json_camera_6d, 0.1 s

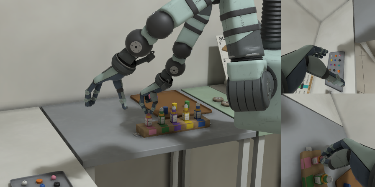R 28 64 1722, -1 96 29, -90 -13 42, 6, tips 13 28 104, 19 45 105, 5 48 105, -8 36 47. L -89 28 1270, 0 96 29, 92 11 -37, 81, tips 13 10 103, 18 -89 104, 3 -89 105, -11 -90 102. Base. Camera 1444, 0 -96 -29
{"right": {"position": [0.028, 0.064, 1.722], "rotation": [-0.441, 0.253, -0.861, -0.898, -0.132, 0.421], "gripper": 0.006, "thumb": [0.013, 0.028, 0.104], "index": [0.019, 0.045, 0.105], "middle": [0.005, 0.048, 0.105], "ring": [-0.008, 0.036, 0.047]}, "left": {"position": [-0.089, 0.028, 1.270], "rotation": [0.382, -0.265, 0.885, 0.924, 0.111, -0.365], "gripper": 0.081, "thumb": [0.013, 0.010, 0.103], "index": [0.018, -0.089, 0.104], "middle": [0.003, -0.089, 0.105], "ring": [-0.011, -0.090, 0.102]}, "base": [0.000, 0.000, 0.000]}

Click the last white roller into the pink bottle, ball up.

{"right": {"position": [0.028, 0.060, 1.721], "rotation": [-0.441, 0.253, -0.861, -0.897, -0.129, 0.422], "gripper": 0.000, "thumb": [0.014, 0.038, 0.101], "index": [0.019, 0.042, 0.104], "middle": [0.005, 0.041, 0.103], "ring": [-0.008, 0.036, 0.047]}, "left": {"position": [-0.089, 0.027, 1.270], "rotation": [0.382, -0.264, 0.886, 0.924, 0.112, -0.365], "gripper": 0.081, "thumb": [0.013, 0.010, 0.103], "index": [0.018, -0.089, 0.104], "middle": [0.003, -0.089, 0.105], "ring": [-0.011, -0.090, 0.102]}, "base": [0.000, 0.000, 0.000]}
